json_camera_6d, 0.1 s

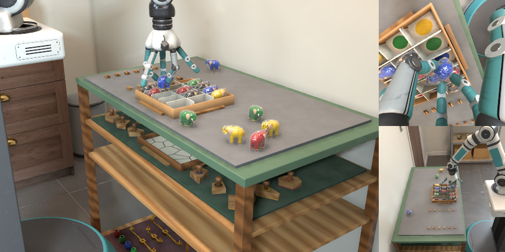R -78 -152 1460, 1 92 38, -67 -28 69, 30, tips 0 -24 147, 104 -33 137, 14 19 147, -14 18 147, -106 -35 136. Base. Camera 522, 0 -92 -38
{"arm": {"position": [-0.078, -0.152, 1.460], "rotation": [-0.741, 0.261, -0.618, -0.671, -0.278, 0.687], "gripper": 0.030, "thumb": [0.000, -0.024, 0.147], "index": [0.104, -0.033, 0.137], "middle": [0.014, 0.019, 0.147], "ring": [-0.014, 0.018, 0.147], "little": [-0.106, -0.035, 0.136]}, "base": [0.000, 0.000, 0.000]}

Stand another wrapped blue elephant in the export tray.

{"arm": {"position": [-0.079, -0.151, 1.460], "rotation": [-0.742, 0.261, -0.618, -0.671, -0.279, 0.687], "gripper": 0.015, "thumb": [0.000, -0.019, 0.145], "index": [0.104, -0.033, 0.137], "middle": [0.013, 0.017, 0.146], "ring": [-0.013, 0.015, 0.146], "little": [-0.106, -0.035, 0.134]}, "base": [0.000, 0.000, 0.000]}
